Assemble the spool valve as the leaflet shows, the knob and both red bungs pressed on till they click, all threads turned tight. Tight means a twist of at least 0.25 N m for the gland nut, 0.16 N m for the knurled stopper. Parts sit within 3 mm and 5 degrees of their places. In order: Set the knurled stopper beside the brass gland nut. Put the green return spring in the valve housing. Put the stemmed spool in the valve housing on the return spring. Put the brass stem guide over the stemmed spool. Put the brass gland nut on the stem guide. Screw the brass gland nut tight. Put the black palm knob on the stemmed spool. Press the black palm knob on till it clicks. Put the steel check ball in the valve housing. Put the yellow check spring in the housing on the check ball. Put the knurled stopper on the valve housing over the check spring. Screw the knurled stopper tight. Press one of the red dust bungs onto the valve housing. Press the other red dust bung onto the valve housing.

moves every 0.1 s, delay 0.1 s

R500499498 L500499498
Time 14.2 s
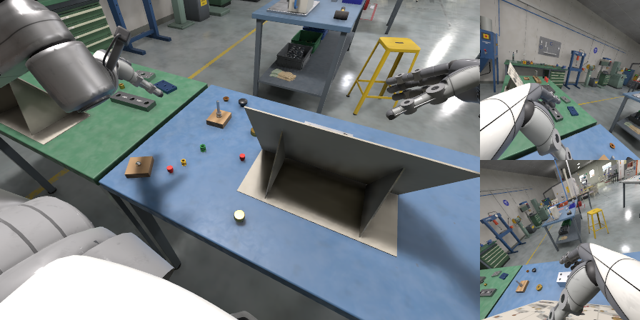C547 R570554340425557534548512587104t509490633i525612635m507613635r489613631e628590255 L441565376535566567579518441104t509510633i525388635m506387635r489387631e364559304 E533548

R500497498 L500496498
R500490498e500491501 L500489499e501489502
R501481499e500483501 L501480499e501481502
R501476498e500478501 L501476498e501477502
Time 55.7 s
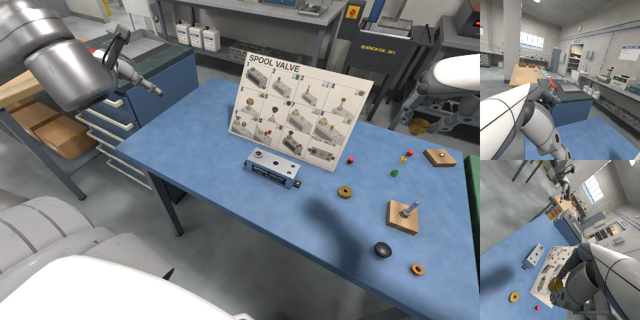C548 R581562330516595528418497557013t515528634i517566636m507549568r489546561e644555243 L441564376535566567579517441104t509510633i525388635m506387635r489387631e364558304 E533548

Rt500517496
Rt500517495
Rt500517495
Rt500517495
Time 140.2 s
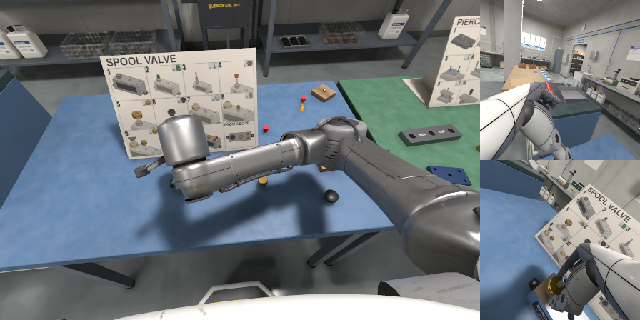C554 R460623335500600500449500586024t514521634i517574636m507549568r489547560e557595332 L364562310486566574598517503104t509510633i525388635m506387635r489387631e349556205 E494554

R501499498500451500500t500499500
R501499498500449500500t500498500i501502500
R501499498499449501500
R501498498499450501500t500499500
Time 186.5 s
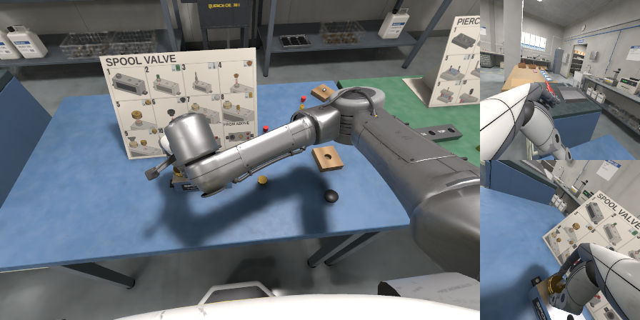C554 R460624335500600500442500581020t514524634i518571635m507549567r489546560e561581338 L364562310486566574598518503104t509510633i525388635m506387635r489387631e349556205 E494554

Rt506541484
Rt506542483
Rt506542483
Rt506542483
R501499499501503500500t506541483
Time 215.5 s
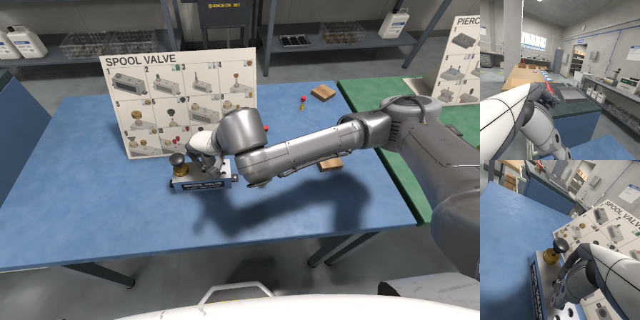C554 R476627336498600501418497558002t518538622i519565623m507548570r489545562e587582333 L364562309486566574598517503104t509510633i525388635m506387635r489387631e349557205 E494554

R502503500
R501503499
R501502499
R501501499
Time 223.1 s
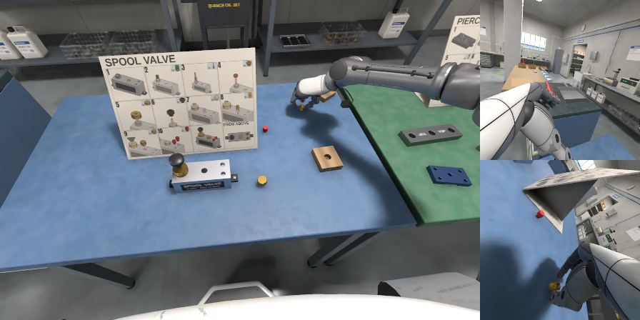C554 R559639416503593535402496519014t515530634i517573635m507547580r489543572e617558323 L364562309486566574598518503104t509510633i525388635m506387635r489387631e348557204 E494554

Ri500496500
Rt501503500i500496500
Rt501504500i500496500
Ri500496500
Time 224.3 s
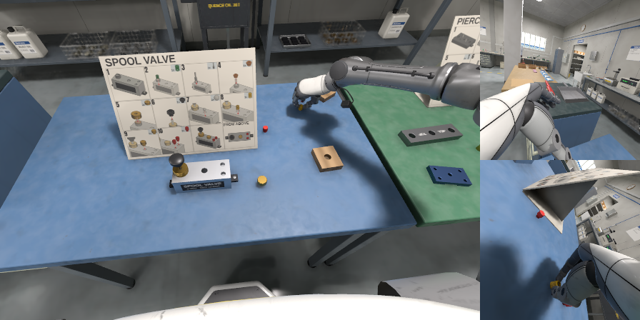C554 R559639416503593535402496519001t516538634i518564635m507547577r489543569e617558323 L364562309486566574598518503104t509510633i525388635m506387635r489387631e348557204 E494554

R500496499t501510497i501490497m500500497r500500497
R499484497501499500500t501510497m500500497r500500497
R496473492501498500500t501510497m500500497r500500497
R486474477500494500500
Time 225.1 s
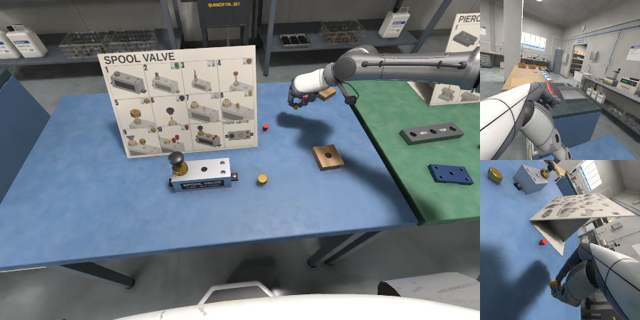C554 R546626398497593537400496501001t516538634i517564635m507547570r489544562e624546318 L364560309486566574598518503104t509510633i525388635m506387635r489387631e348556205 E494554

R471494456499487500500t501510497m500501498r500501498
R471495456499488501500
R471495455499488501500e499495501
R471495455499487500500t501510497m500501499r500501500
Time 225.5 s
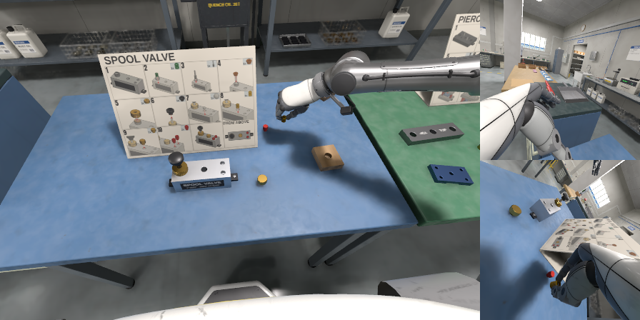C554 R533624379490593535402496483002t516538634i517564635m507548569r489545560e625544316 L364561309486566574598518503104t509510633i525388635m506387635r489387631e348556205 E494554

R469494457499487500500
R467495459499488501500
R465494461500488501500
R462494464500487500500
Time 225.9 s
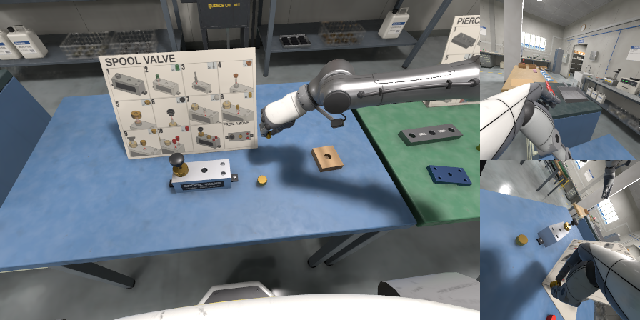C554 R521622363485593533406496467002t516538634i517564635m507549568r489546560e624544318 L364562309486566574598518503104t509510633i525388635m506387635r489387631e348557205 E494554

R460494467499487500500e476501520
R457493470499488501500
R456494473500488501500
R456494474500488500500
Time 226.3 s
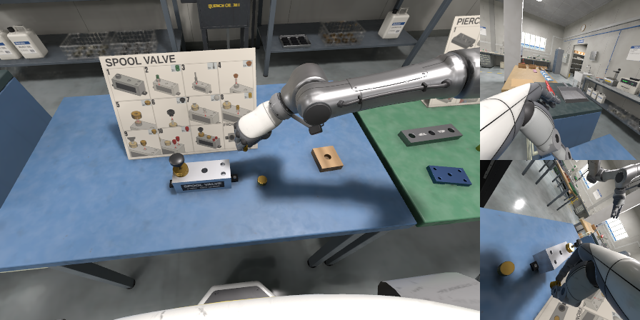C554 R499620348478593529415496448002t516538634i517564635m507549568r489546560e611546328 L364562309486566574598518503104t509510633i525388635m506387635r489387631e348557205 E494554

R456494475500488500500
R456498476500487501500e458503522
R460502477499488501500
R473506484500492500500
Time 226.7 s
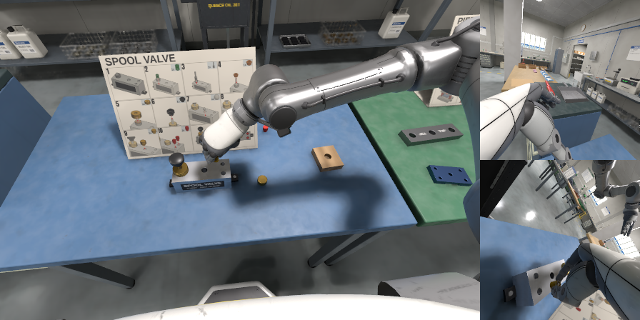C554 R482618339474593525425496434002t516538634i517564635m507549568r489546560e598546335 L364561309486566574598518503104t509510633i525388635m506387635r489387631e348556205 E494554

R487509492500495501500
R496507496500497501500
R500502498
hold
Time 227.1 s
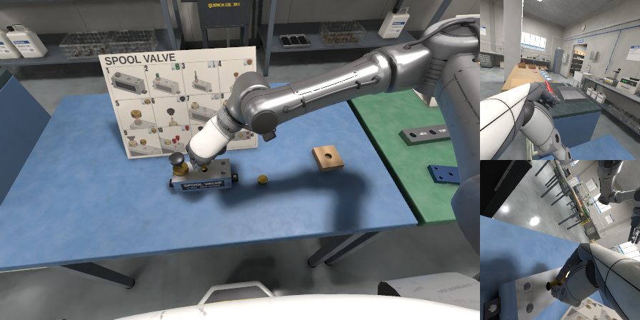C554 R476621335472593523429496429002t516538634i517564635m507549568r489546560e590550339 L364561309486566574598518503104t509510633i525388635m506387635r489387631e348556205 E494554

hold
Rt501510497
Rt501510497
Rt501510497
Rt501510497
R502500499t501510497
Rt501510497
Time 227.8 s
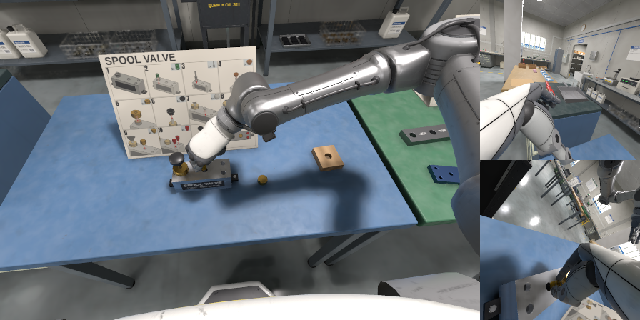C554 R476621335472593523429496429002t516538634i517564635m507549568r489546560e590550339 L364561309486566574598518503104t509510633i525388635m506387635r489387631e348556205 E494554

R502499499t501510497
Rt501510497
Rt501510497
Rt501510497
R501501499t501510497
R500503500t501510497
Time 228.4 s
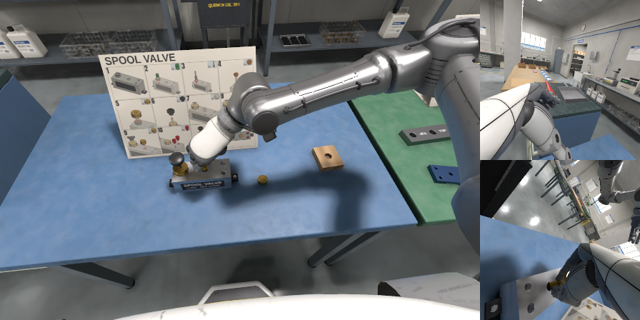C554 R476621335472593523429496429002t516538634i517564635m507549568r489546560e590550339 L364561309486566574598518503104t509510633i525388635m506387635r489387631e348556205 E494554

R500504500t501510497
R501504499t501510497
R501504499t501510497
R501504499t501510497
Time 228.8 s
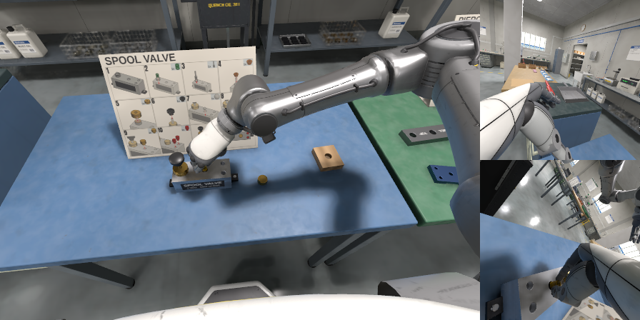C554 R476624336472593523429496429002t516538634i517564635m507549568r489546560e590551339 L364561309486566574598518503104t509510633i525388635m506387635r489387631e348556205 E494554

R501503499t501510497
Rt501510497
Rt501510497
Rt501509497
Rt501509497
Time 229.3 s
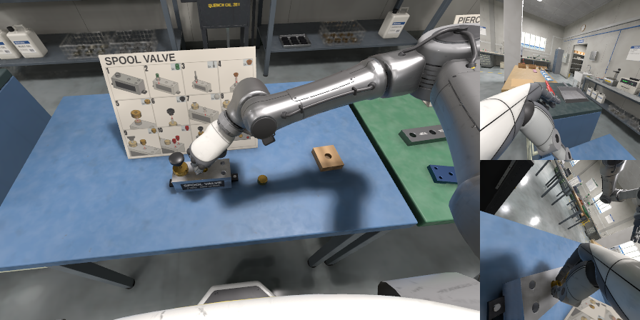C554 R476625336472593523429496429002t516538634i517564635m507549568r489546560e590552339 L364561309486566574598518503104t509510633i525388635m506387635r489387631e348556205 E494554

Rt500505499i501495499
Rt500500501i500499500
Rt500499500i500501500
R501500499t500499500
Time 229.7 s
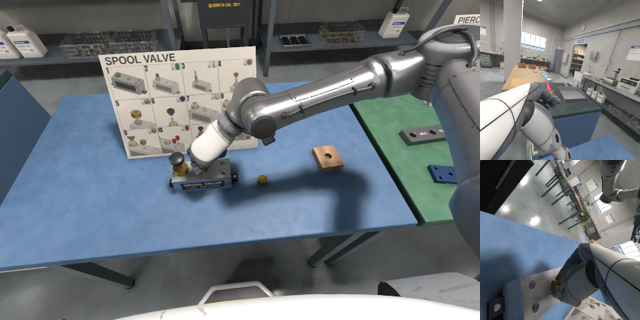C554 R476625336472593523429496429003t516538634i517565636m507549568r489546560e590552339 L364561309486566574598518503104t509510633i525388635m506387635r489387631e348556205 E494554

Rt500498499i500500499
Rt500498500i500501500
Rt499494500i499505499m500500501
Rt498489501i499510500m500501504r500498505
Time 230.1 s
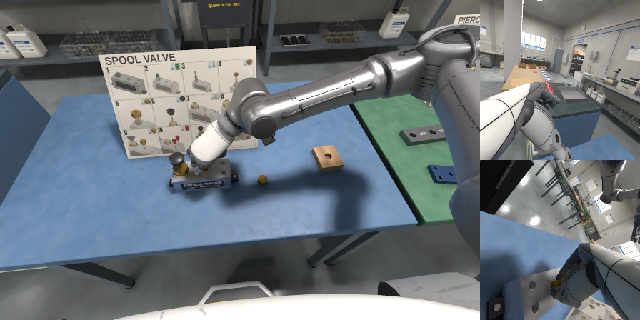C554 R476625336472593523429496429005t516537633i517567636m507549568r489546560e590552339 L364561309486566574598518503104t509510633i525388635m506387635r489387631e348556205 E494554

R501491499t497483500i499511500m500498507r500499506
R502476499t497480500i500511501m499498508r500499506
R509471498498504499500t498487500i500510500m499499506r500499506
R522478498495510497500i500509500m499500505r500499505
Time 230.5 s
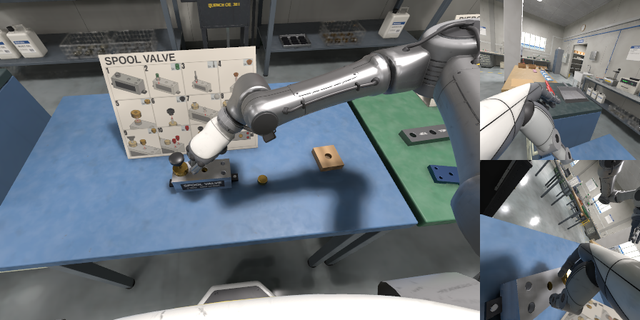C554 R477618335472593523429496430029t513518634i516580636m507547576r489545567e592547338 L364561309486566574598518503104t509510633i525388635m506387635r489387631e349556205 E494554

R532490498493514496500t500499500e526485489
R535502498492516496500e528494487
R535508498492516495500m500500501
R535511498492516495500
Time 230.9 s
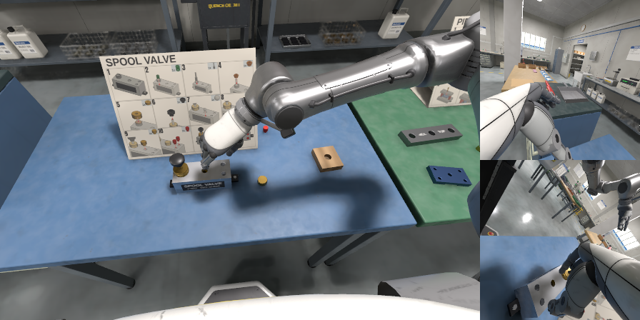C554 R490617335482597518415494448036t513515634i516587636m506547579r489544571e604545332 L364562309486566574598518503104t509510633i525388635m506387635r489387631e348557205 E494554

R535510498492516495500
R535510498493516495500
R534513498493516495500
R533516498492516495500
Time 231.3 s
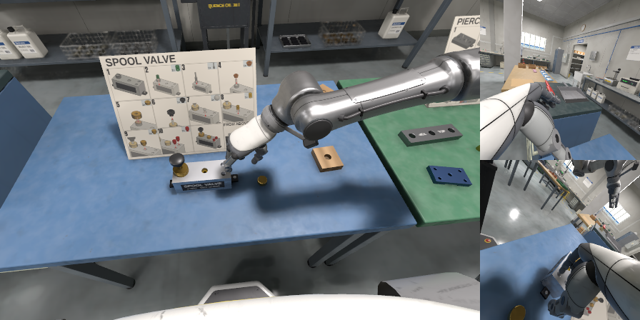C554 R506622334493599509404496471036t513515634i516587636m506547580r489544571e616546324 L364562309486566574598517503104t509510633i525388635m506387635r489387631e348557205 E494554

R527517499493514496500
R517516500496510497500
R509512500498506498500
R504506499
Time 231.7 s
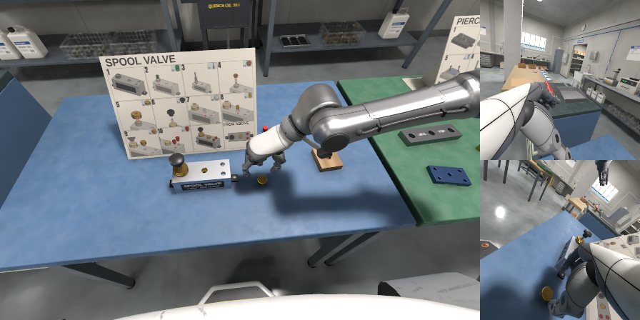C554 R515628334499600501401499488036t513515634i516587636m506547580r489544571e621549320 L364562310486566574598518503104t509510633i525388635m506387635r489387631e348557205 E494554

hold
R500499499500500500500
hold
hold
hold
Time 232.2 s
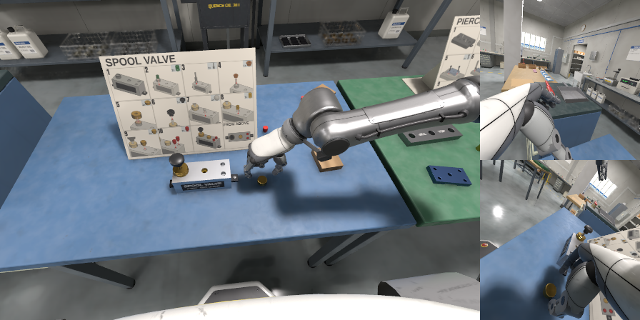C554 R516630334500600500400500490036t513515634i516587636m506547580r489544571e622550320 L364562310486566574598518503104t509510633i525388635m506387635r489387631e348557205 E494554

R501509499t500502500i500496500
R502518500t500504500i500495500
R502518500i500495500
R501514499i500495500
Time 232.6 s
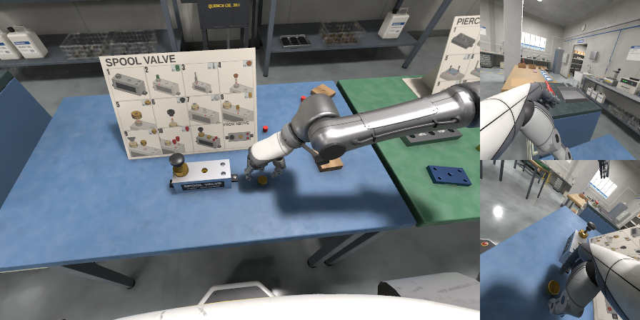C554 R516636334500600500400500490031t513518634i516583636m506547580r489544571e621555320 L364562310486566574598518503104t509510633i525388635m506387635r489387631e348557205 E494554

R500508498t500502500i500494500
Rt500502500i500494500
R501499499t501503500i500494500
Rt501504500i500494500
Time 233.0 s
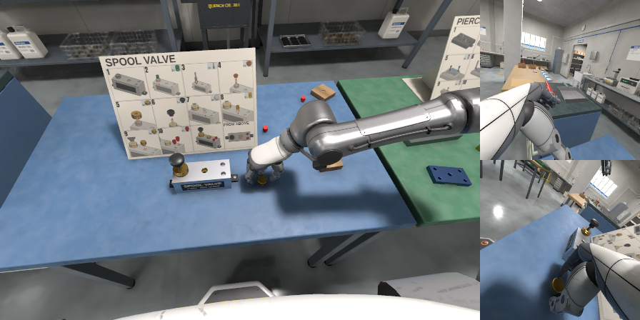C554 R516638334500600500400500490026t514520634i516577636m506547580r489544571e621556320 L364562310486566574598518503104t509510633i525388635m506387635r489387631e348557205 E494554

Ri500494500
Rt501504501i500494500
Ri500494500
Rt501504500i500494499
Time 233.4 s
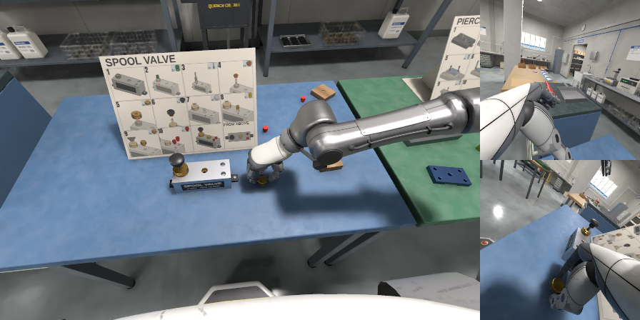C554 R516638334500600500400500490019t514524634i517570636m506547580r489544571e621556320 L364562310486566574598518503104t509510633i525388635m506387635r489387631e348557205 E494554

Rt501506500i500498500
Rt501506500
Rt500504499i500495499
Rt501508498i502488497m500500498r500500498
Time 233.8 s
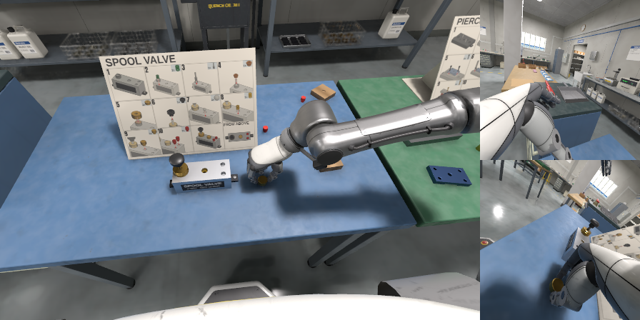C554 R516638334500600500400500490014t515528635i517569636m506547580r489544571e621556320 L364562310486566574598518503104t509510633i525388635m506387635r489387631e348557205 E494554

Rt501514496i503482494m500500496r500500497
Rt501515496r500500497
Rt501517495i502483494m500500497r500500497
Rt501518496m500500497r500500497
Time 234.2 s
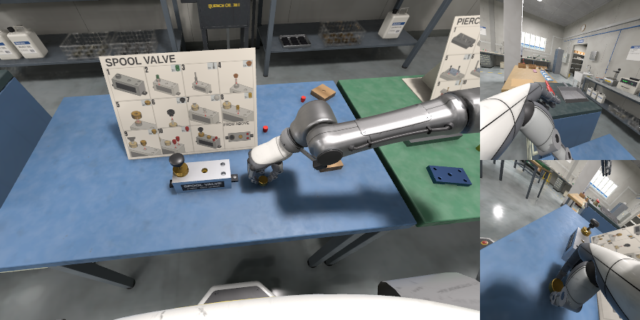C554 R516638334500600500400500490013t515528634i517566635m507547576r489544567e621556320 L364562310486566574598518503104t509510633i525388635m506387635r489387631e348557205 E494554

R501497499t501517496m500500497r500500497
R500485499500502500500t502517496m500500497r500500497e500489501
R496471500500505500500t502517496m500500497r500501497
R487463500500509500500t502518496m500500497r500501497
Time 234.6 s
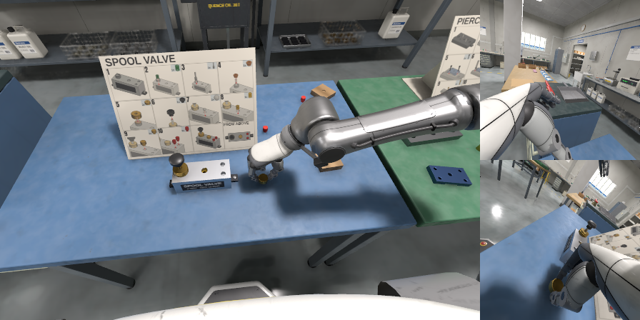C554 R515632334500600500400500494013t515527634i517566635m507548572r489544564e622552320 L364562309486566574598518503104t509510633i525388635m506387635r489387631e348557205 E494554

R475462500500513500500t502517496m500500497
R463471501500515500500t501517496m500500497r500501498
R455482502500516500500t501517496m500501497
R451489503500516500500t501517496r500501499
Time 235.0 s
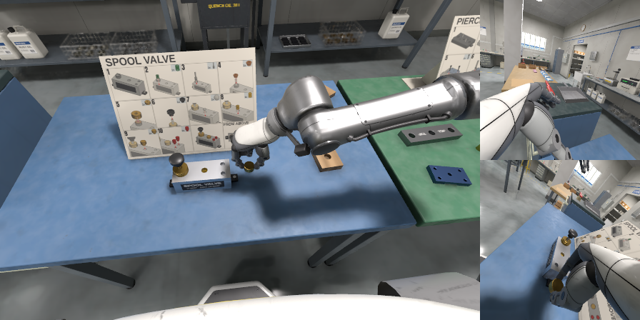C554 R503620335500600500401500513013t515528634i517566635m507548569r489545561e616553324 L364562310486566574598518503104t509510633i525388635m506387635r489387631e348557205 E494554

R451493503501516501500t501517496
R452498501501516501500t501517496
R456502501501516501500t501517496e451523517
R470507500501512500500t501517496e464518510
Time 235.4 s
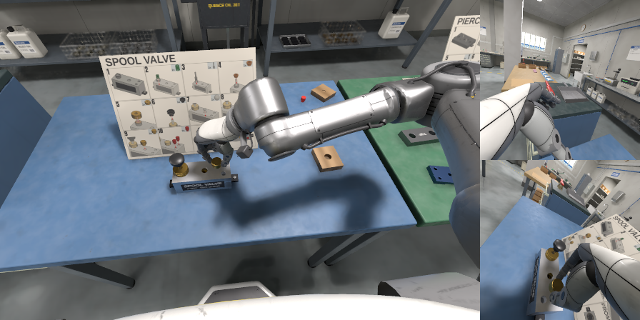C554 R479618336500600499408500539013t515528634i517566635m507549568r489546561e592566336 L364562309486566574598518503104t509510633i525388635m506387635r489387631e349556205 E494554

R485510499501507500500t501517496
R496508500t501517496
R500503499t501517496
Rt501517496
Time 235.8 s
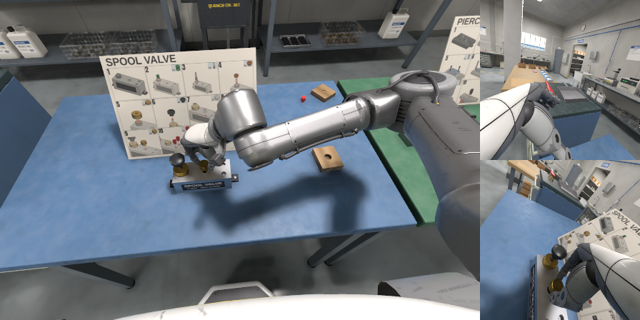C554 R475621336500600500411500545013t515528634i517566635m507549568r489546561e586571337 L364562309486566574598518503104t509510633i525388635m506387635r489387631e348556205 E494554

Rt501517496
Rt501517496
Rt501517496
Rt501517496
R501501499t501517496
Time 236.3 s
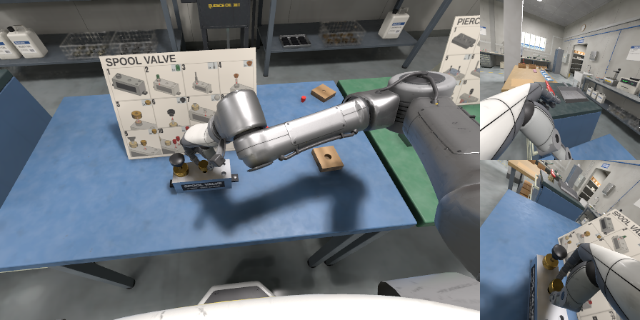C554 R475621336500600500411500545013t515528634i517566635m507549568r489546561e586571337 L364562309486566574598517503104t509510633i525388635m506387635r489387631e349557205 E494554

R501503500t501517496
R501504500t501517496
R501504499t501517496
R501503498t501518496
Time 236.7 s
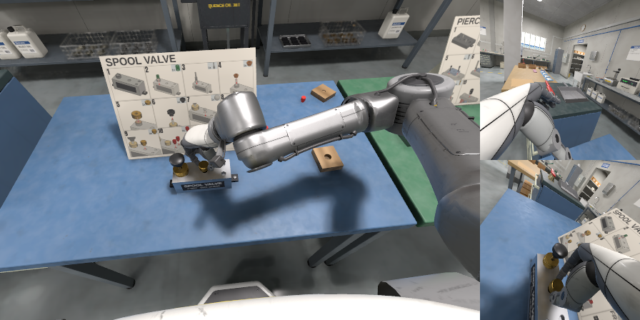C554 R475623337500600500411500545013t515528634i517566635m507549568r489546561e586572336 L364562309486566574598518503104t509510633i525388635m506387635r489387631e349557205 E494554

R501502499t501517496
Rt501517496
Rt501517495
Rt501517495
Rt501517496
R501500499500504500500t501517496
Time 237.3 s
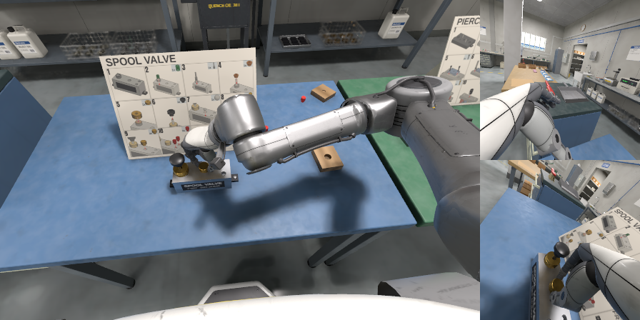C554 R475624337500600500411500545013t515528634i517566635m507549568r489546561e586573336 L364562310486566574598518503104t509510633i525388635m506387635r489387631e349557205 E494554

R502500500500519500500t501517496
R502500500500536500500t501517496
R502500501500544500500t501517496
R502500501501545500500t501517496e461525498
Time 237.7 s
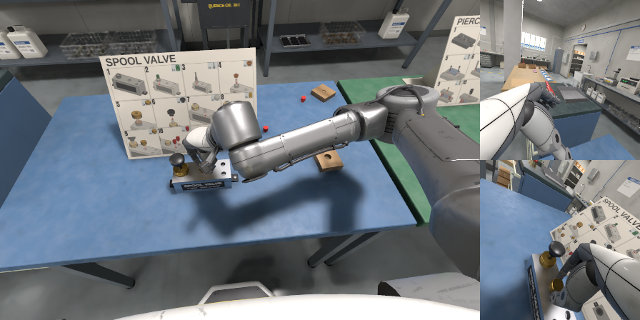C554 R475624337500600499433501574013t515528634i517566635m507549568r489546561e578583335 L364562310486566574598518503104t509510633i525388635m506387635r489387631e349556205 E494554

R502500500501545499500t501517496
R503500500501545499500t501518496e454506503
R502500499500545499500t501518496e455477513
R502500499500545499500t501518496e454442522
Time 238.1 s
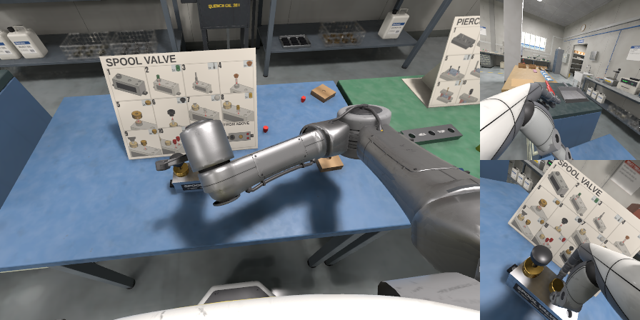C554 R476624337499600499495501600013t515528634i517566635m507549568r489546561e560584337 L364562310486566574598518503104t509510633i525388635m506387635r489387631e349556205 E494554

R503500499501545498500t501518496e452428520
R503499499501542498500t501517495e457440511
R502499499500526499500t501518495e473467503
R502499500499510499500t501518496
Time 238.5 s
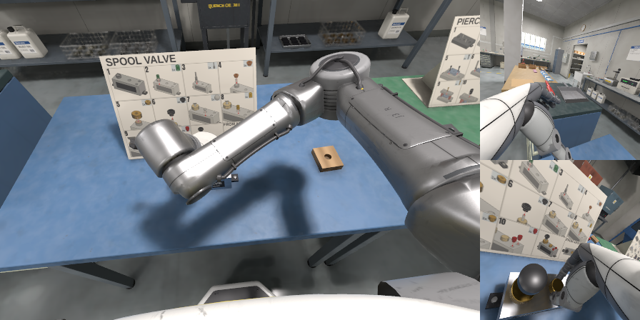C554 R477624337499600501554500584013t515528634i517566635m507549568r489546561e546561343 L364562310486566574598517503104t509510633i525388635m506387635r489387631e349556205 E494554

Rt500517496
Rt501518496
Rt500514497i502488497
R501500499t500505499i501496499e498493501
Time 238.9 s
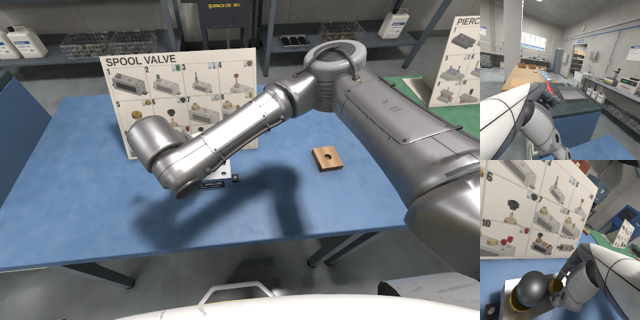C554 R477624337500600500558500582014t515527635i517565635m507549568r489546561e545561342 L364562310486566574598518503104t509510633i525388635m506387635r489387631e349556205 E494554

R501500499500496500500t500499500i500501500e498484502
R501500500500480500500e503463504
R500500500500464500500t500499500i500501500e512457504
R500498499500457500500t500499500
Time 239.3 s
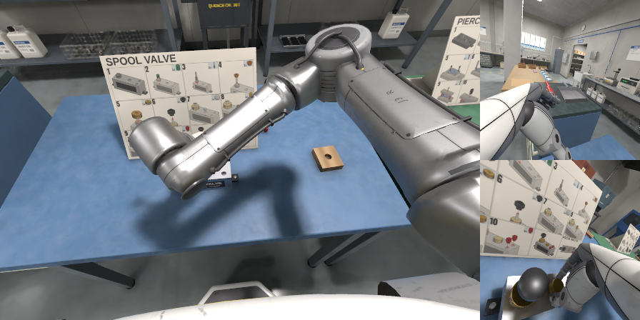C554 R476624337500600500540500592017t514525635i517567636m507549567r489546561e547547344 L364562310486566574598518503104t509510633i525388635m506387635r489387631e349556205 E494554

R501498498500455501500t500498500i500503500
R501499498500455501500t499497500
R500499498500455501500t500498500
R499498498499455501500t500501500i499504500m500500502r500499503
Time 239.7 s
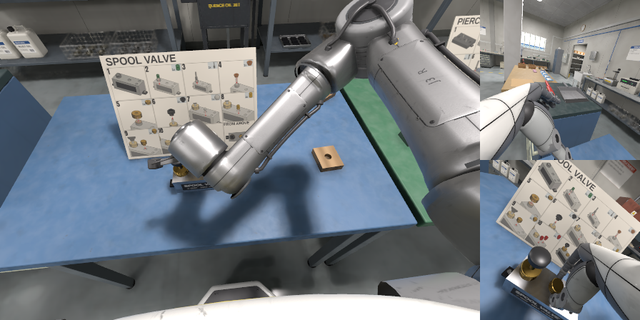C554 R476624337501600500474500596020t514523635i517570636m507549567r489546561e561542344 L364562310486566574598518503104t509510633i525388635m506387635r489387631e348556205 E494554

R500498498499455501500t500504500m500498508r500498506e540488496
R501498498500454502500t501505500m500499505r500497507
R501498498499457502500m500499508r500499506e525483494
R501498499499474502500r500500505
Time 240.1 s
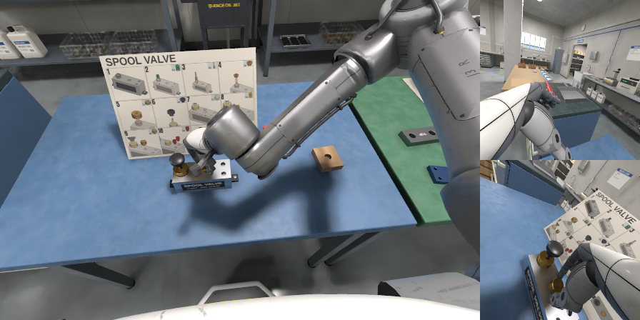C554 R475624336501600501419500558018t515526635i516574636m507547573r489543567e575535342 L364562309486566574598517503104t509510633i525388635m506387635r489387631e349557205 E494554

Rm500500506r500500503
Rm500500502
Rm500500502
R501499499500499500500t500502500i500497500r500500501
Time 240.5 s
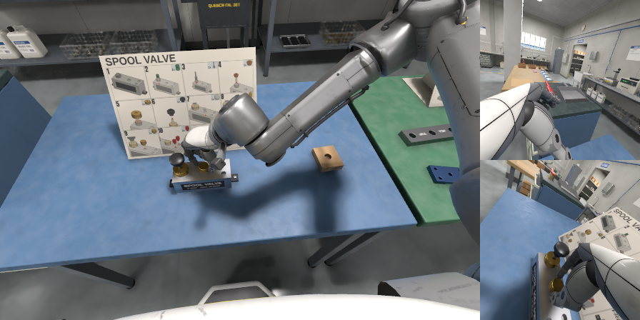C554 R475624336500600500411500546017t515527635i516574636m507547579r489543571e577534342 L364562309486566574598517503104t509510633i525388635m506387635r489387631e349556205 E494554

R501500499500500500500i500494500
Ri500494500
Ri500493500
Rt500503499i500497499
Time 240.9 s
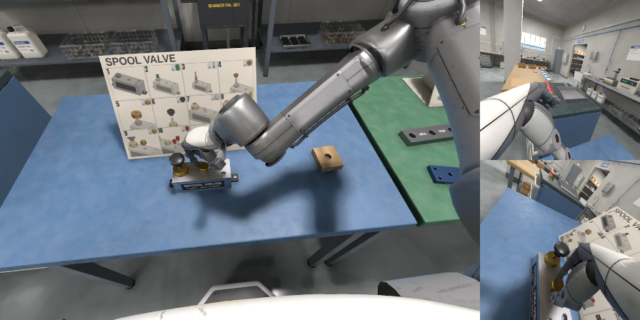C554 R475624336500600500411500546014t515527635i516569636m507547580r489543572e576534342 L364562309486566574598518503104t509510633i525388635m506387635r489387631e349556205 E494554

R501499499500501500500t501509498i501492498m500500499r500500499
Rt501516496i502487496m500500497r500500497
Rt502519495i503484494
R501499499500504500500t502518495m500500496r500500497
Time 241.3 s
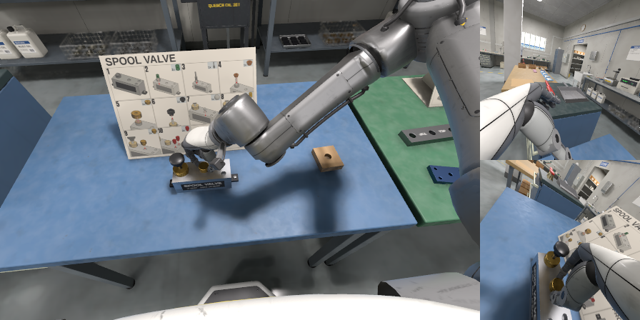C554 R475624336500600500411500547012t515529634i517567636m507547578r489543569e576534342 L364562309486566574598518503104t509510633i525388635m506387635r489387631e349556205 E494554

R501499499500522500500t502518495i503484494m500500497r500500497
R501499500500541500500t501518495i502484495m500500497r500500497e477518505
R501499500500551500500t502518495m500500497r500500497
R501499500501554500500t502518495m500500497r500500497e455518505
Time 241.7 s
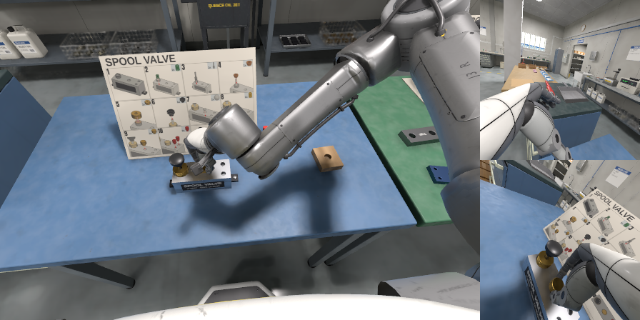C554 R475624337499600499447501585012t515529634i517567635m507547574r489543566e568542344 L364562309486566574598518503104t509510633i525388635m506387635r489387631e348557205 E494554

R501499500501554499500t502518495m500500497r500501497
R501499500501553499500t502518495m500500497r500501497e449515500
R502499499501554499500t502518495m500500497e451513497
R502499499501550498500t502518495m500501497r500501498e453495496
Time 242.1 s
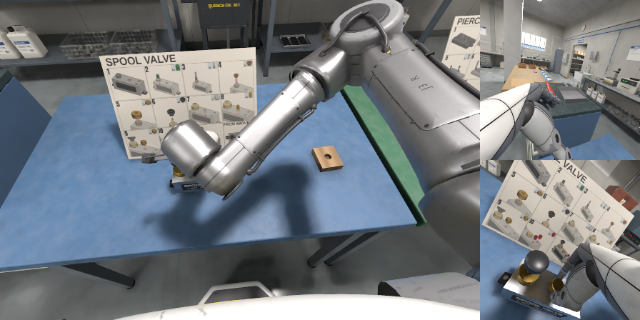C554 R476624337498600499515501599012t515529634i517567635m507547570r489544562e554547344 L364562310486566574598518503104t509510633i525388635m506387635r489387631e349556205 E494554

R501499499501531498500t502518495e467486497
R501498499t502518495m500501499r500501499
R501498500500502499500t502518495r499502499
R501499500500501500500t502518496
